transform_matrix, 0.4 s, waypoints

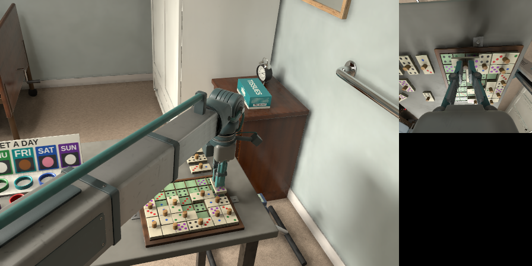R 255 -717 857, 0 0 -100, -88 48 0, 11. Base. Camera -230 -140 1485, 59 -60 -54, -69 -72 4
matrix: -0.482 -0.876 0.000 0.255 -0.876 0.482 0.002 -0.717 -0.002 0.001 -1.000 0.857; gripper: 0.011
base: 0.000 0.000 0.000

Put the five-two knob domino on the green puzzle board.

matrix: -0.473 -0.881 -0.003 0.255 -0.881 0.473 0.002 -0.716 -0.001 0.003 -1.000 0.841; gripper: 0.007
